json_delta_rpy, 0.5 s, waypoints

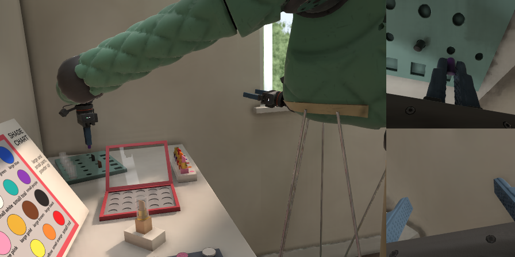R 510 -449 1004, 99 -2 17, -2 -100 1, 110. L 971 122 863, 0 0 -100, 91 -41 0, 11. Base. Camera -110 883 1155, 57 -79 -20, -82 -58 -5

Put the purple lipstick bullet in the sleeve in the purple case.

{"right": {"position": {"x": 0.2, "y": -0.1, "z": -0.2}}, "left": {"position": {"x": -173.3, "y": -50.4, "z": 31.0}, "rotation": {"roll": -0.1, "pitch": 0.3, "yaw": -11.2}, "grip": 0.08}, "base": {"forward": 0.0, "left": -0.1, "turn_left": 0.0}}
